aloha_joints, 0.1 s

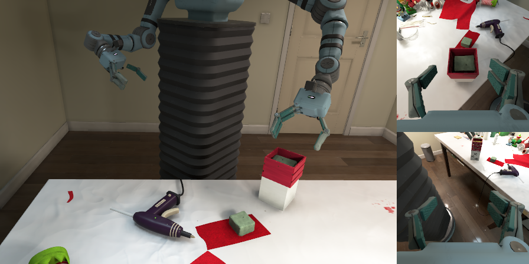R joints 20 1 76 60 -104 89, 367 -31 212, -18 83 -53, 98 21 0, 105. L joints -38 67 74 -20 13 -92, 312 576 170, 73 3 -69, 5 -100 0, 105. Torso joints 483. Camera 987 814 485, -69 -59 -42, -66 75 5
[-0.658, 1.168, 1.284, -0.347, 0.230, -1.608, 0.88, 0.355, 0.025, 1.328, 1.041, -1.816, 1.547, 0.88, 0.483]

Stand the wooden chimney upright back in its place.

[-0.737, 1.219, 1.317, -0.027, 0.219, -1.866, 0.88, 0.354, 0.024, 1.330, 1.041, -1.816, 1.548, 0.88, 0.483]
